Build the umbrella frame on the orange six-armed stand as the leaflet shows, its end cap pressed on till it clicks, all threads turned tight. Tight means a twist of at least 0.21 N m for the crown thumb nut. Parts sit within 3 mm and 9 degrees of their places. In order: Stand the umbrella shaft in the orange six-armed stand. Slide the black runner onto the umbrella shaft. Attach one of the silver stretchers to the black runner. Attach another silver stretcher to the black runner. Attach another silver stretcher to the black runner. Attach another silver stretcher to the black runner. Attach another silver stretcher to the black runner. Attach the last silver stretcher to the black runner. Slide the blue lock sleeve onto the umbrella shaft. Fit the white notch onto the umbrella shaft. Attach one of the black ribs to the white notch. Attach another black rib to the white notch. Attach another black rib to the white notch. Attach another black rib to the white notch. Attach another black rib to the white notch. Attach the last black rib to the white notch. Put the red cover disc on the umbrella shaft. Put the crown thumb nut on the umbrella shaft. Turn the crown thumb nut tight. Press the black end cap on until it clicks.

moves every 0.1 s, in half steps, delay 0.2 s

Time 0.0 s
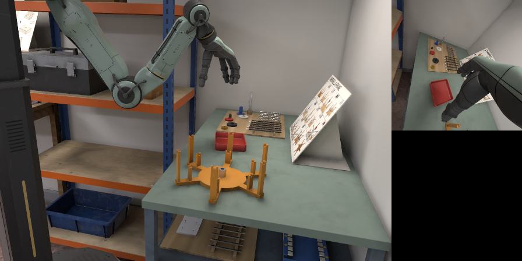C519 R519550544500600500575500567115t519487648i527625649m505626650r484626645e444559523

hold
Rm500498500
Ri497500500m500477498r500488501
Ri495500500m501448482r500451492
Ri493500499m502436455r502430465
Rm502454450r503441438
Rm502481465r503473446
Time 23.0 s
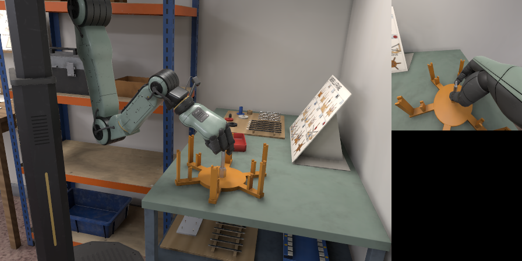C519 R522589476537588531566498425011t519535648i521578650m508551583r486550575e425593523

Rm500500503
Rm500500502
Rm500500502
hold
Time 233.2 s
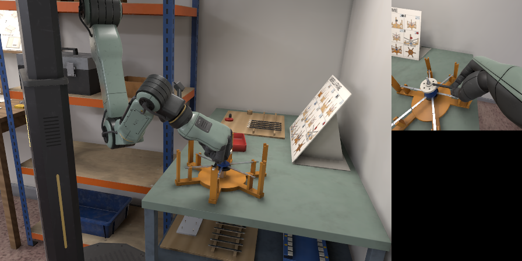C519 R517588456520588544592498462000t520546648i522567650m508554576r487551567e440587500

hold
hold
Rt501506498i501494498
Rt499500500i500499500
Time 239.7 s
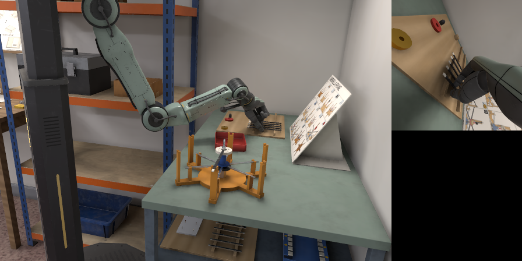C519 R576609593551586496529487595000t520543648i522569650m508552589r487549580e462585544

Rt500502499i500497499
Rt501507498i502492497m500500497r500500497
Rt501512496i502488495m500499496r500500496
Rt501512496
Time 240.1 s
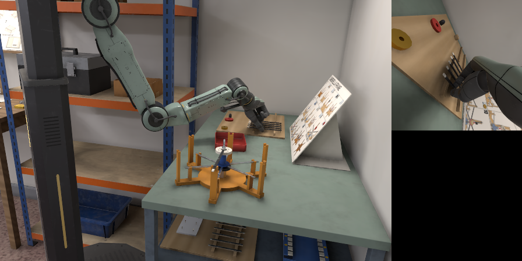C519 R576609593551586496529487595000t520544649i522566651m508552589r487549580e462585544

Rt501513496m500500496r500500497
Ri502488496m500500496r500500497
Rm500500496r500500497
Rt502512496m500500496r500500497
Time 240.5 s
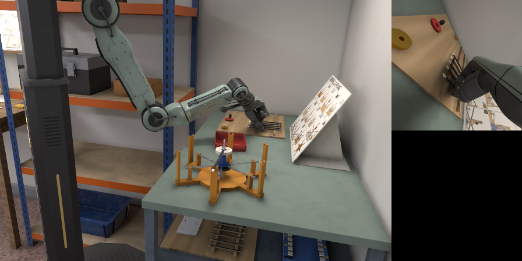C519 R576609593551586496529487595000t519545648i522566650m508552584r487549575e462585544

Rm500500496r500501497
R500494500
R500486500m500501497r500501497
R500480500
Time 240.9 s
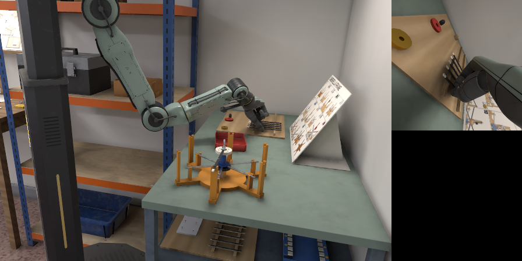C519 R576609593551586496529487595000t519546648i522566650m508552579r487549571e462585544

R500476500
R500474500m500501499r500502498
R500474500
R500480500
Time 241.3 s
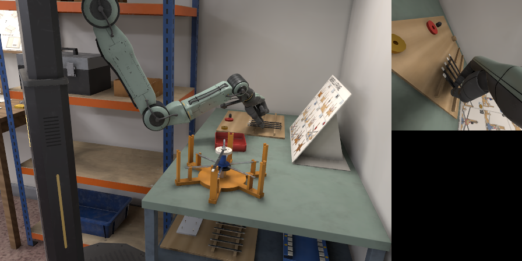C519 R576603593551586496529487595000t519546648i522566650m508553577r487551568e464585544

R500486500
hold
hold
hold
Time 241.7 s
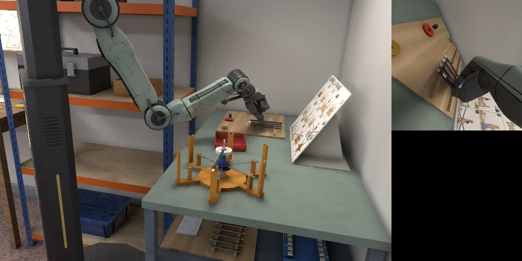C519 R576600593551586496529487595000t519546648i522566650m508554576r487552567e464584544

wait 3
R490486484500508500500
R479472465500518500500
R468466445500528498500
R458466427498538498500
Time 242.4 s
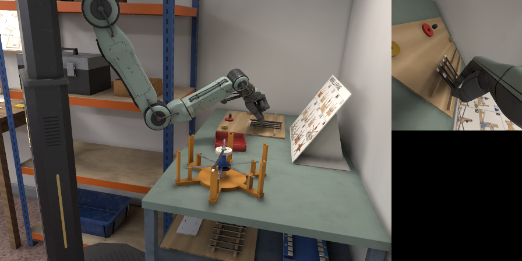C519 R575599591551586495531487594000t519546648i522566650m508554576r487552567e464585544

R453468414498546498500
R451466410496550498500
R451464408494550498500
R453458406494550500500
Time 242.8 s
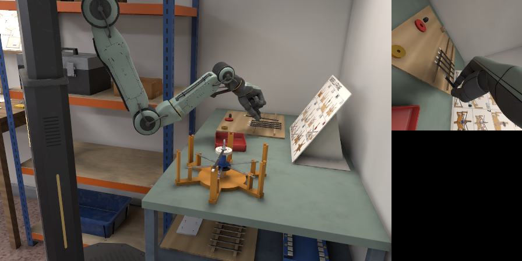C519 R566591576549585482555486582000t519546648i522566650m508554576r487552567e453589541

R455452405496552502500
R457446405496552502500
R457444403496550502500
R459442401498550502500
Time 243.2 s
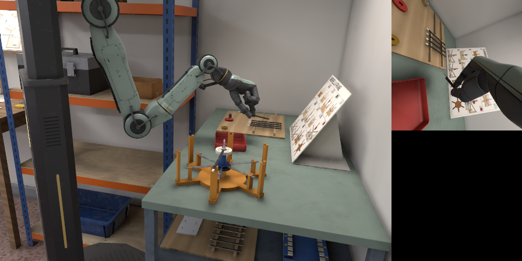C519 R553580552537584461584487552000t519546648i522566650m508554576r487552567e447591539

R459446401500552504500
R459452399500552504500
R461464401500550502500
R461478405500546500500
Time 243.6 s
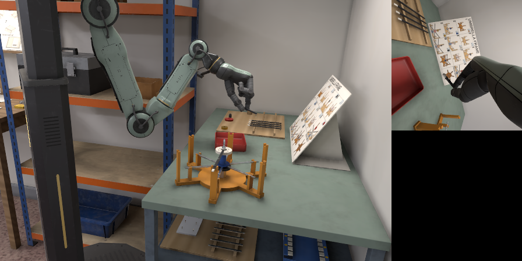C519 R544570532522585452597488522000t519546648i522566650m508554576r487552567e451590539

R465494415500542500500t503512496
R470514427502536500500
R478540441500528500500
R483558455498522500500
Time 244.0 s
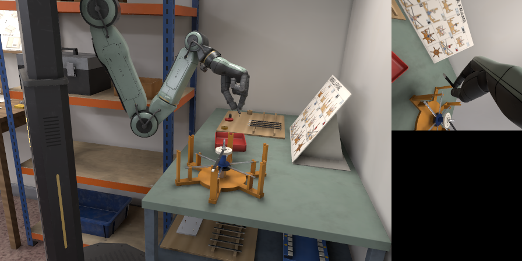C519 R533565510503586449598487485000t520546648i522566650m508554576r487552567e453589535

R489564472500514500500
R494562486500506500500
R496552494
R498538498498502500500
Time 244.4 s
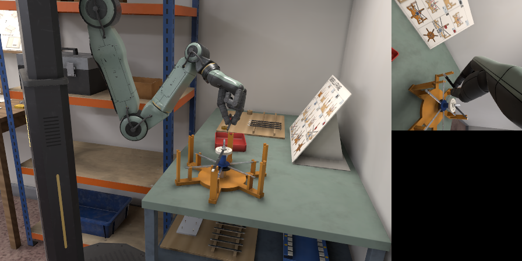C519 R530576501497587450595487471000t520546648i522566650m508554576r487552567e444592534

R500520500
hold
hold
hold
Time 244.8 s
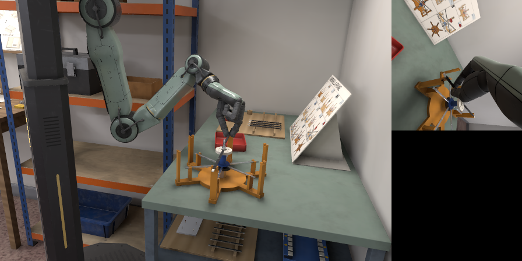C519 R529584501496586449594487470000t520546648i522566650m508554576r487552567e437593533

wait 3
R498502500
R496504500502498498500
R496506500
R498504500500500500500
R500504500
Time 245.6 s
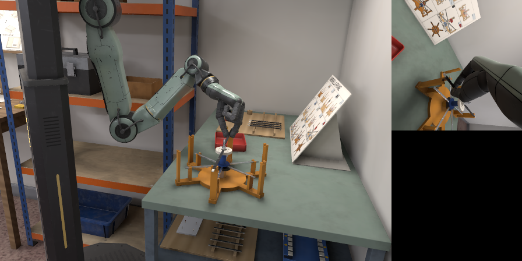C519 R529585501497587450595486470000t520546648i522566650m508554576r487552567e435594533

R502504500
R500504500
R500504500
hold
